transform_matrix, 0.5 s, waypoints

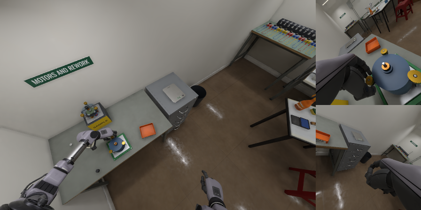R 231 -250 246, 0 0 -100, 100 0 0, 0, tips 32 78 94, 26 110 121, 5 41 64, -11 37 59, -27 36 54. L 318 445 102, 0 2 -100, -78 63 2, 30, tips 15 -24 124, 23 -70 125, 5 -69 125, -11 -40 66, -27 -37 59. Base. Camera 223 21 1018, 47 15 -87, 31 -95 0
right matrix: -0.002 1.000 -0.001 0.231 1.000 0.002 -0.002 -0.250 -0.002 -0.001 -1.000 0.246; gripper: 0.000; thumb: 0.032 0.078 0.094; index: 0.026 0.110 0.121; middle: 0.005 0.041 0.064; ring: -0.011 0.037 0.059; little: -0.027 0.036 0.054
left matrix: -0.632 -0.775 -0.004 0.318 -0.775 0.631 0.021 0.445 -0.014 0.016 -1.000 0.102; gripper: 0.030; thumb: 0.015 -0.024 0.124; index: 0.023 -0.070 0.125; middle: 0.005 -0.069 0.125; ring: -0.011 -0.040 0.066; little: -0.027 -0.037 0.059
base: 0.000 0.000 0.000

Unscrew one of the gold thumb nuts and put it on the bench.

right index: 0.027 0.110 0.121; middle: 0.005 0.040 0.064; ring: -0.011 0.038 0.058
left matrix: -0.975 0.224 0.000 0.320 0.224 0.974 0.008 0.446 0.002 0.008 -1.000 0.104; gripper: 0.031; thumb: 0.015 -0.023 0.124; index: 0.022 -0.069 0.125; ring: -0.012 -0.041 0.065; little: -0.027 -0.038 0.058
